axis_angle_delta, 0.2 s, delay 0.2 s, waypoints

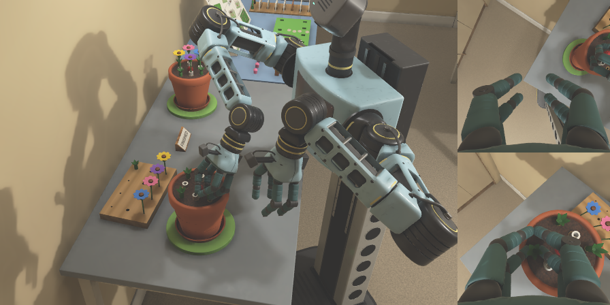R 438 63 195, 55 15 -82, 26 -97 0, 0, tips 19 -6 130, 19 7 130, -19 12 131, -19 -11 132. L 360 273 330, 26 -1 -96, 0 -100 0, 35, tips 19 26 131, 19 -26 131, -19 -26 131, -19 26 131. Base. Camera 686 914 1038, -27 -73 -63, -94 34 0

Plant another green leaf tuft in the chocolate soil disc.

right position: 0.0 0.0 -0.4; rotation: -0.14 -0.15 0.98 0.6; thumb: 0.0 0.1 0.1; index: 0.0 -0.3 -0.2; middle: 0.0 -0.7 -0.3; ring: 0.0 0.7 -0.3
left position: 0.0 -0.1 0.0; rotation: -0.87 0.49 -0.07 0.3; gripper: 3.5; thumb: 0.0 0.0 0.0; index: 0.0 0.0 0.0; middle: 0.0 0.0 0.0; ring: 0.0 0.0 0.0
base: 0.0 -0.1 0.0
